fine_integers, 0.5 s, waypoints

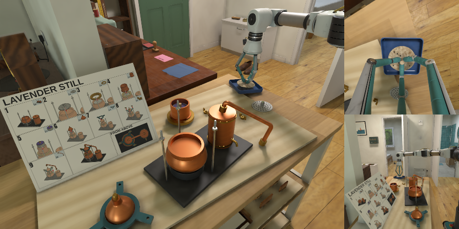R 652 -581 809, 2 6 -100, -87 -50 -5, 8, tips 0 -9 198, 9 6 198, -9 6 198. Base. Camera 145 322 1329, 63 -51 -58, -66 -75 -7
65191,-58123,80857,-26663,15466,152,796,0,-924,19778,916,607,19823,-926,577,19846,0,0,0

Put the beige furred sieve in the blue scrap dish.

65325,-57973,78657,-26660,15463,131,1331,0,570,19193,-1517,-679,18679,1567,-648,18645,0,44,-2
